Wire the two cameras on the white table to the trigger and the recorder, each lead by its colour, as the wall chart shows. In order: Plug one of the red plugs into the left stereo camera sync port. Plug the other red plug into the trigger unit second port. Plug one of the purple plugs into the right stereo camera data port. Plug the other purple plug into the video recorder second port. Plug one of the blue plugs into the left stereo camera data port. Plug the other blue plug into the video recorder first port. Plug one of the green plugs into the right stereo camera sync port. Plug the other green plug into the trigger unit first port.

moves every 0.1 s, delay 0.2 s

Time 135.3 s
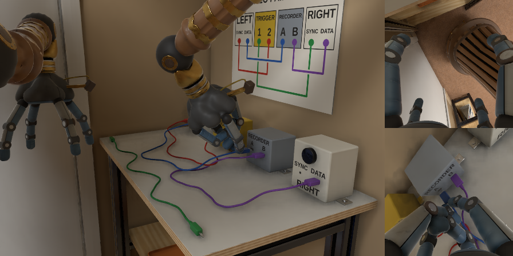C515 R527570453552582525426557465000t500519650i510501679m500476609r490501679e549448378 L410568449506599484577486438195t500610679i610500679m500390679r390500679e427507359

hold
hold
hold
R501499500
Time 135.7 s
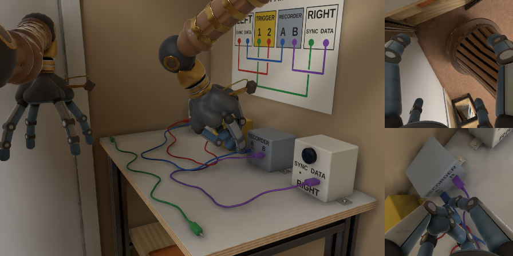C515 R527570453552582525426557465000t500519650i510502679m500476609r489502679e550450377 L410568449506599484577486438195t500610679i610500679m500390679r390500679e427507359

R502499500
R503500501
R503500501
R503500501
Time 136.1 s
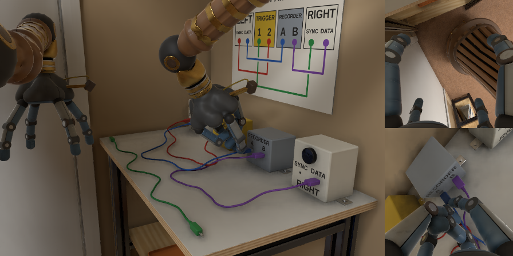C515 R528570453551582525426557465000t500519650i510503679m500476609r490503679e550450377 L410568449506599484577486438195t500610679i610500679m500390679r390500679e427507359

R504499501
hold
R504499501
hold
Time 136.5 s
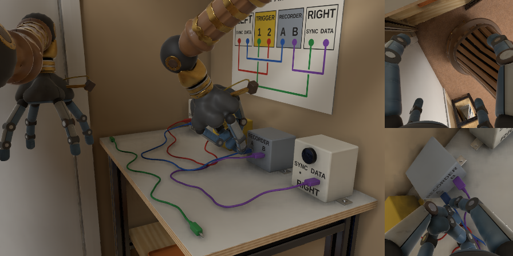C515 R528570453551582525426557465000t500519650i510504679m500476609r489504679e550450377 L410568449506599484577486438195t500610679i610500679m500390679r390500679e427507359

R504500501
hold
R504499501t500504497i493493496r507493496
R504499502t500504496i489491493r512491493
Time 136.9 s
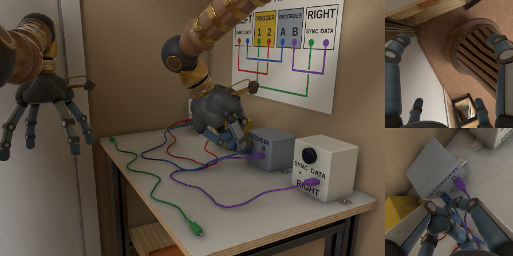C515 R528570454551582525426557464000t500519650i510505678m500475609r489505678e550450376 L410568449506599484577486438195t500610679i610500679m500390679r390500679e427507359

Rt500505493i487491492r513491492
R503500501t500504494i487491492r513491492
Rt500504494
Rt500504494i487495492r513496492
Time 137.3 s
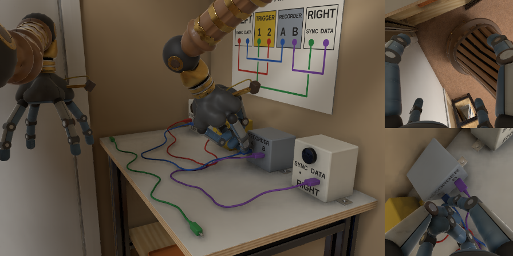C515 R529570454551582525426557465000t500519649i511498678m500476609r489498679e550449376 L410568449506599484577486438195t500610679i610500679m500390679r390500679e427507359

R501499500
hold
hold
hold
Rt500504497i506500501r494500501
